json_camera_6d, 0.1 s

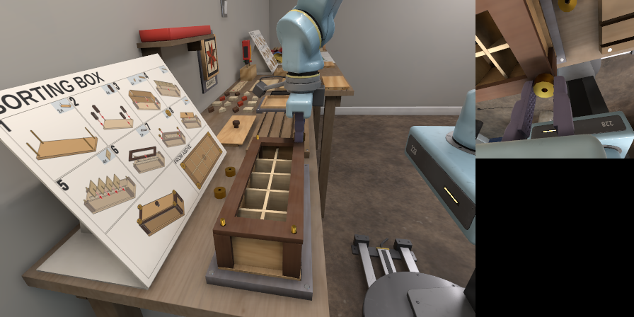R 133 -58 557, 7 89 45, 28 -45 84, 22. Base. Camera 297, -7 -89 -46
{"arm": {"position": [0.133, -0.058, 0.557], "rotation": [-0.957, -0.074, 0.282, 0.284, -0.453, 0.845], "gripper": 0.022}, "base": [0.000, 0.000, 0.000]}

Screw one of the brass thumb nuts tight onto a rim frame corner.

{"arm": {"position": [0.136, -0.054, 0.555], "rotation": [-0.867, -0.166, 0.469, 0.493, -0.419, 0.763], "gripper": 0.000}, "base": [0.000, 0.000, 0.000]}
